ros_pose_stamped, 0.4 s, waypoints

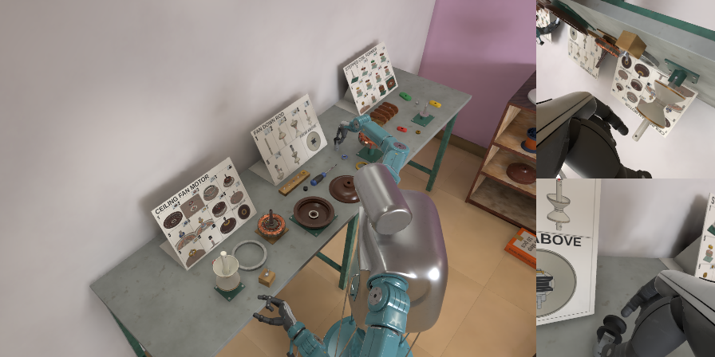R 201 -851 75, 34 6 -94, 17 -99 0, 27, tips 15 18 124, 15 75 126, 6 44 74. L 466 192 158, 97 -7 21, 5 99 10, 36, tips 15 -11 124, 15 -82 125, 6 -44 74. Base. Camera 292 901 1488, 12 -70 -70, -99 -13 -4
right_pose: {position: {x: 0.2009, y: -0.8512, z: 0.0753}, orientation: {x: -0.982, y: -0.083, z: -0.172, w: 0.015}}
right_gripper: {position: 0.0268}
right_thumb: {thumb_x: 0.0154, thumb_y: 0.0176, thumb_z: 0.1244}
right_index: {index_x: 0.0153, index_y: 0.0752, index_z: 0.1257}
right_middle: {middle_x: 0.0063, middle_y: 0.0437, middle_z: 0.0738}
left_pose: {position: {x: 0.4657, y: 0.1918, z: 0.1584}, orientation: {x: 0.054, y: 0.625, z: 0.013, w: 0.779}}
left_gripper: {position: 0.0365}
left_thumb: {thumb_x: 0.0153, thumb_y: -0.0113, thumb_z: 0.1241}
left_index: {index_x: 0.0152, index_y: -0.0818, index_z: 0.1252}
left_middle: {middle_x: 0.0064, middle_y: -0.0437, middle_z: 0.0743}
base: {forward: 0.0000, left: 0.0000, turn_left: 0.000}

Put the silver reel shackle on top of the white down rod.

right_pose: {position: {x: 0.2070, y: -0.8499, z: 0.0574}, orientation: {x: -0.982, y: -0.082, z: -0.171, w: 0.015}}
right_gripper: {position: 0.0183}
right_thumb: {thumb_x: 0.0145, thumb_y: 0.0207, thumb_z: 0.1240}
right_index: {index_x: 0.0148, index_y: 0.0691, index_z: 0.1253}
right_middle: {middle_x: 0.0064, middle_y: 0.0436, middle_z: 0.0740}
left_pose: {position: {x: 0.4658, y: 0.1919, z: 0.1587}, orientation: {x: 0.054, y: 0.624, z: 0.013, w: 0.779}}
left_thumb: {thumb_x: 0.0154, thumb_y: -0.0112, thumb_z: 0.1241}
left_index: {index_x: 0.0152, index_y: -0.0820, index_z: 0.1252}
left_middle: {middle_x: 0.0064, middle_y: -0.0431, middle_z: 0.0743}
base: {forward: 0.0001, left: 0.0000, turn_left: 0.000}
